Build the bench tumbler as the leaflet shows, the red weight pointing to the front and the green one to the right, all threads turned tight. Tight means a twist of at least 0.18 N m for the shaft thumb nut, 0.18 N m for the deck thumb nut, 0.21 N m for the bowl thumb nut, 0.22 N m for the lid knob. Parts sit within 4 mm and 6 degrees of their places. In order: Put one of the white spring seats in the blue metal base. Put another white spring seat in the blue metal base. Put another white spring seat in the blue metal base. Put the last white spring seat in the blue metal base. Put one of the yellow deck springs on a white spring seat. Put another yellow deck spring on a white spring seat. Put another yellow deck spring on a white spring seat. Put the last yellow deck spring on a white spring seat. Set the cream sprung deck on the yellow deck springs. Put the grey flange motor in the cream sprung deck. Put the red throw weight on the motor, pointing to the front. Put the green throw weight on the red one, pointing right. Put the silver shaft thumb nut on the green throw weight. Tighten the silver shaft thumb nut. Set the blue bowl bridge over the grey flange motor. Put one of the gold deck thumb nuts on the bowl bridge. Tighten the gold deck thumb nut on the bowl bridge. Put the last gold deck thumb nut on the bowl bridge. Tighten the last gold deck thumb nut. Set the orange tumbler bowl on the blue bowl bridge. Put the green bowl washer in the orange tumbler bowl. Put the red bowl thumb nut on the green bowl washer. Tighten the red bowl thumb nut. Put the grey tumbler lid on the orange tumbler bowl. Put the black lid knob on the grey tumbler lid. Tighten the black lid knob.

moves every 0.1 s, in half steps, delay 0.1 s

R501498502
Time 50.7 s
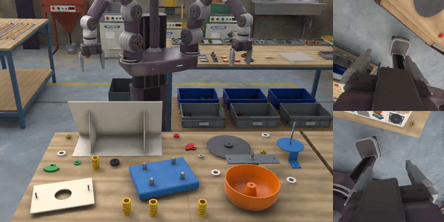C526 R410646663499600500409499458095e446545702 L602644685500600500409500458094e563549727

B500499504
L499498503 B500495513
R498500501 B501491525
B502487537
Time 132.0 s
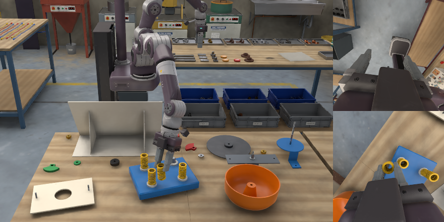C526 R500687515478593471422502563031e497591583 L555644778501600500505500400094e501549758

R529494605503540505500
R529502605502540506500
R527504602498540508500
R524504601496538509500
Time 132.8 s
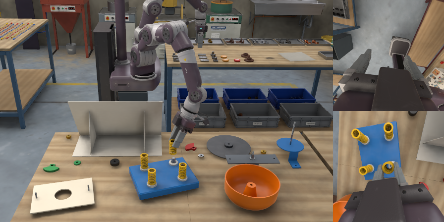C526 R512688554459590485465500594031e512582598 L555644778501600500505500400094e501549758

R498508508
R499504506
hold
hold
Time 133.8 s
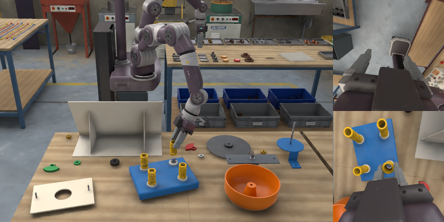C526 R513691557458590485468501595031e514583599 L555644778501600500505500400094e501549758

R500536500
R500530500502500499500
R498524501
R497516502499500498500
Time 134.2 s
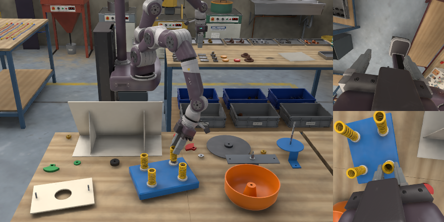C526 R513699557458590487469500595031e515590596 L555644778501600500505500400094e501549758

hold
hold
R498500501
hold
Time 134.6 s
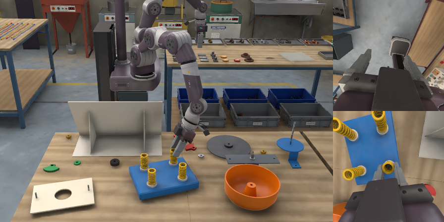C526 R513701557459590486469500595031e516591595 L555644778501600500505500400094e501549758

R498500501500500500512
hold
hold
hold
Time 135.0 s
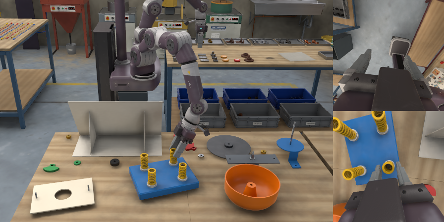C526 R513701557458590486469500595043e516592595 L555644778500600500505500400094e501549758

R497494502
R497470502
R494446502500500500525
R479440497502500499500
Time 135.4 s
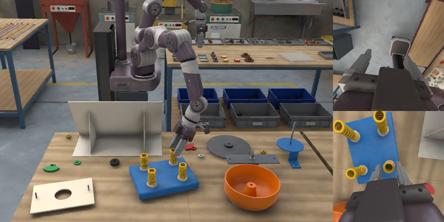C526 R513697556458590486469500595057e515589596 L555644778500600500505500400094e501549758

R461448491501502497500
R434462482501502497500
R411478476502502496500
R401486475
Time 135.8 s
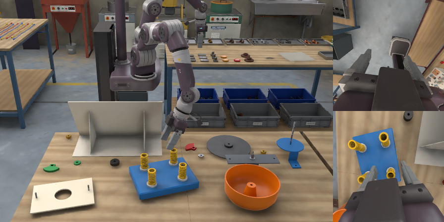C526 R502687553460591487469500595068e507580597 L555644778500600500505500400094e501549758

R400490473502502499500
R398494474501502497500
R397496473499502498500
R397498473
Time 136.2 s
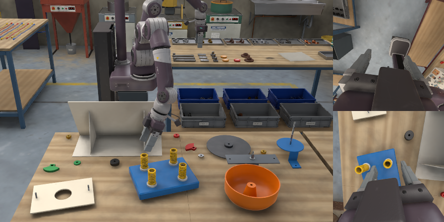C526 R479686547462592489471500596068e493577593 L555644778501600500505500400094e501549758

R396502471500502500500
R399504472498502501500
R399508472498502501500
R398512470
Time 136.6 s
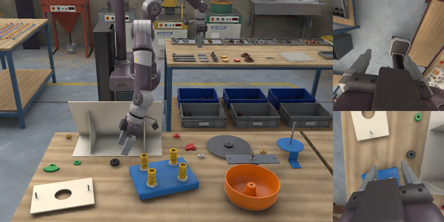C526 R457687541463592489472500596068e479579590 L555644778501600500505500400094e501549758

R399514472497502502500
R400516473
R400520473498500504500
R399524472498500504500
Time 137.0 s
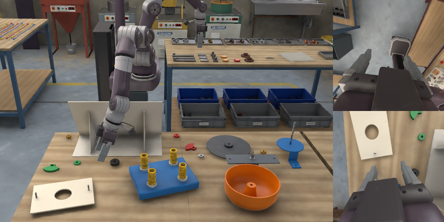C526 R434690534462592489474500596068e466584586 L555644778501600500505500400094e501549758

R401526471498502504500
R402528472499502506500
R405530473497502507500
R420532478
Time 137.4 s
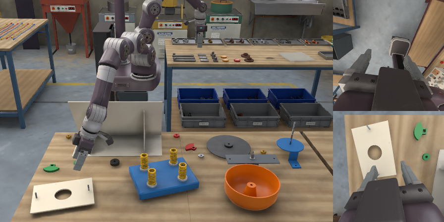C526 R412697528459591490475500597068e453595582 L555644778501600500505500400094e501549758

R441534485498500504500
R466528491
R485520495
R496512498499500503500
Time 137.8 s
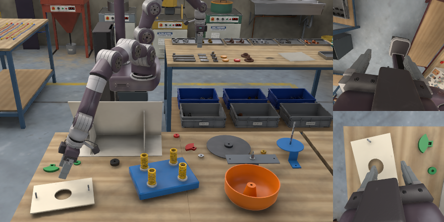C526 R400703525458590489476500597068e446607581 L555644778501600500505500400094e501549758

R500506500
R500502500
hold
hold
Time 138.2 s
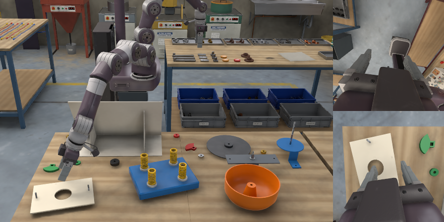C526 R400705525457590489476500597068e446610580 L555644778501600500505500400094e501549758

hold
hold
hold
R504498502
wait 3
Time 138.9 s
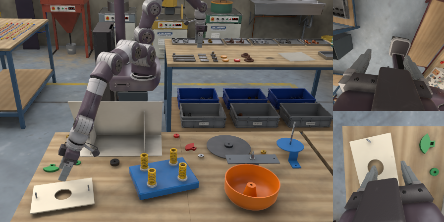C526 R400705525457590489476500597068e446610580 L555644778501600500505500400094e501549758

R501520502
R501544502
R501552502
R502548503
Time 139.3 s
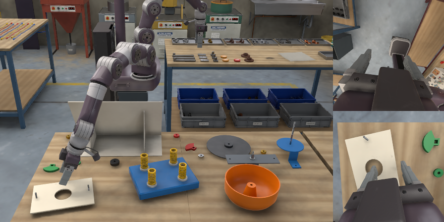C526 R400712525457590490476500597068e446614579 L555644778501600500505500400094e501549758

R502536503
R501524502
R501514502
R501508502
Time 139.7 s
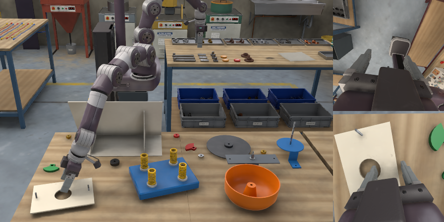C526 R400720525457590489476500597068e446622579 L555644778501600500505500400094e501549758

R501504502
hold
hold
hold
R499498503500500500460
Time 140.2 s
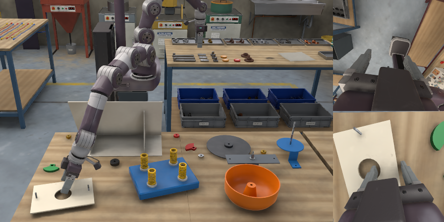C526 R401721525457590489476500597068e446624579 L555644778501600500505500400094e501549758

R499498503500500500460
R501498502498500501460
R501498502498500501490
R504488502500500500490
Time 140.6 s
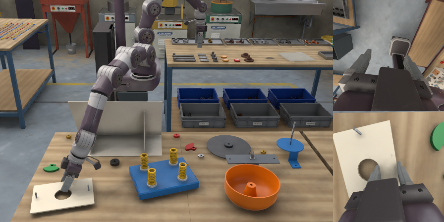C526 R400721525456589489475500597048e446624579 L555644778501600500505500400094e501549758

R509470504500500500490e502462496 Le498500501
R522450505
R541440512497498499500
R557440516
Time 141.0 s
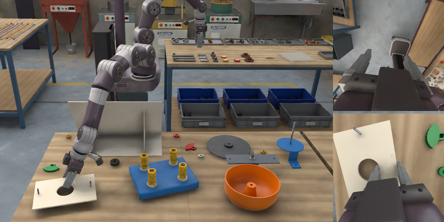C526 R404715526457590490475499597048e447617578 L554644778501600501505501400094e501549758

R567446519
R572452521
R574454519497498499500
R574456519
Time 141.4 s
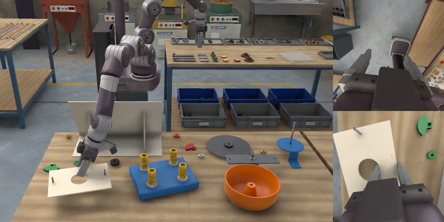C526 R419704530457590489474499597048e455602580 L555644778501600500505500400094e501549758

R575456521
R576458523
R576460523498498501500
R576462523
